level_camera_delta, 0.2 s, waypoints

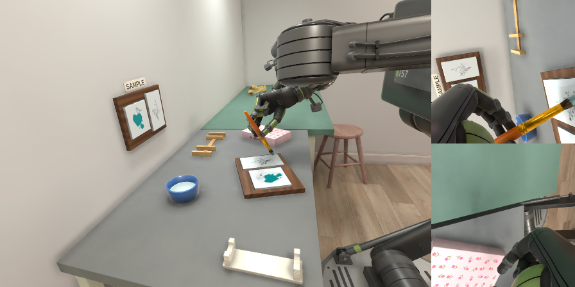R 208 222 890, -59 58 -56, 72 70 -3, 8, tips 15 30 125, 16 63 125, 7 44 75, -10 40 66, -22 39 59. L 96 223 605, -53 57 -63, 76 0 -64, 8, tips 16 -34 124, 25 -56 125, 6 -58 125, -10 -43 56, -22 -42 51. Base. Camera 341, -4 38 93, 99 11 0

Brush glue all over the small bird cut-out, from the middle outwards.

R500500500t500500500i500500500m500500500r500500500l500500500 L474496484500500500492t503483494i497509496m499507496r500500500l500500500 B500500500
